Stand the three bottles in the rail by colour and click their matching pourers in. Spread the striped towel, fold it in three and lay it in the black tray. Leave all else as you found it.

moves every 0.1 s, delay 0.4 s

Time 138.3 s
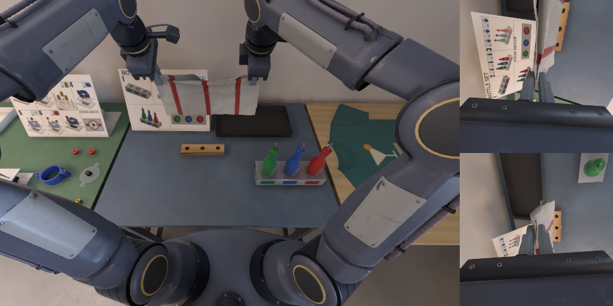C555 R519583375500593538500538407007e565539290 L451583375500593538500538407007e427538278 E500555

hold
hold
hold
hold
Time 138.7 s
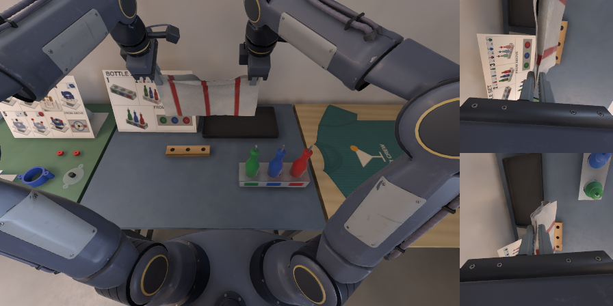C555 R519583375500593537501537407007e565539290 L451583375500593538500538407007e427538278 E500555

hold
hold
hold
hold
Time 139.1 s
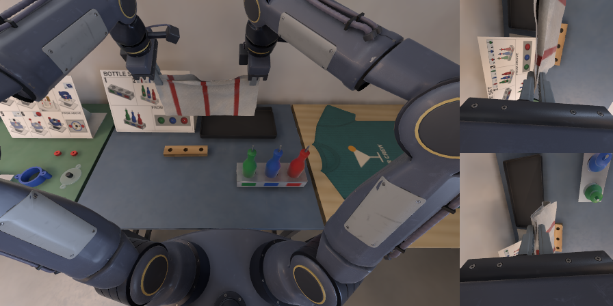C555 R519583375500593537501537407007e565539290 L451583375500593538500538407007e428538278 E500555

hold
R513500504502500500500 L513500504502500504500
R527502510504500500500 L527502510504500509500
R542503516506500500500 L542503516506501513500
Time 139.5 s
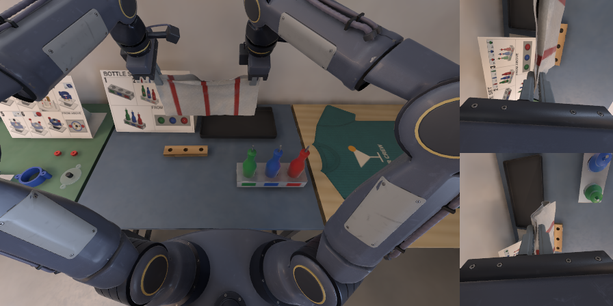C555 R519583375500593537501537407007e565539290 L451583375500593538500538407007e428538278 E500555

R547504520507500500500 L546504520507501515500
R548507525507500500500 L547507525507501516500
R543512530507500500500 L542511530508501515500
R531518536507500500500 L531517536508502510500
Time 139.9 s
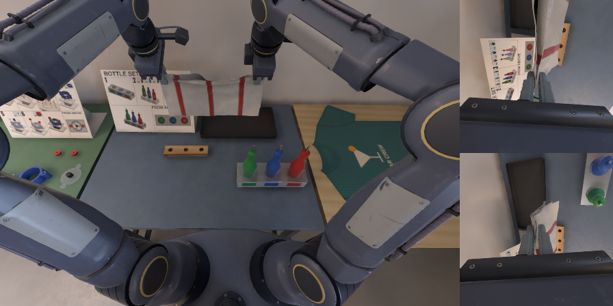C555 R524584377500592540501540408007e568539289 L456584377495592540498540408007e431538281 E500555

R520523542507500500500 L520523541507502506500
R509527546507501499500 L508528545506502503500
R503529546507501499500 L502530547506502501500
R499530547506500500500 L498531548506502500500
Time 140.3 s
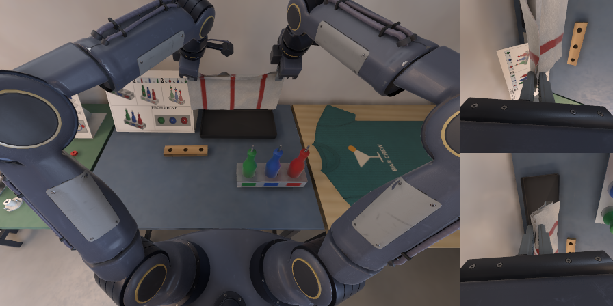C555 R540586386500588547501547412007e573539287 L472586386479586547489546412007e443541294 E500555

R499530547506500500500 L498531548506502500500
R499531548506500500500 L498531548506502500500
R498530546506500500500 L498530547506502500500
R499530545507500500500 L497530546506502500500
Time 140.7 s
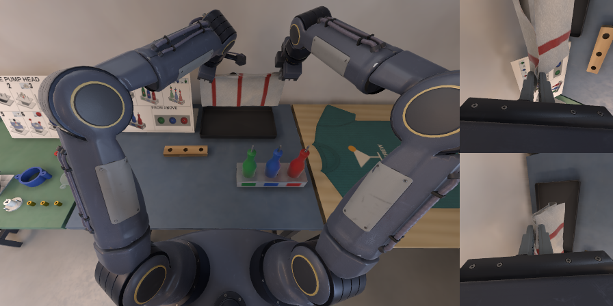C555 R548598406500583556500556417007e572544298 L479598406473578556482553417007e452548307 E500555

R499531545508500500500 L497531545506502499500
R499533546509500500500 L498533545508503499500
R499534545510500500500 L498534545510503500500
R499535543512500500500 L498536543511504500500
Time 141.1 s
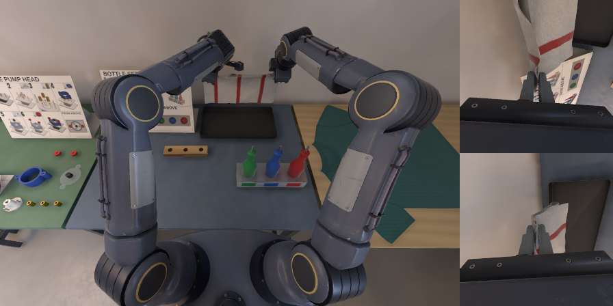C555 R548611426500579561500561421007e568555314 L480611425474574562480559422007e458559320 E500555

R498536540513500500500 L497537541512504500500
R498538536512500500500 L497538537512504499500
R498540530511500500500 L497540531511504499500
R499539514505500500500 L497539514505502500500
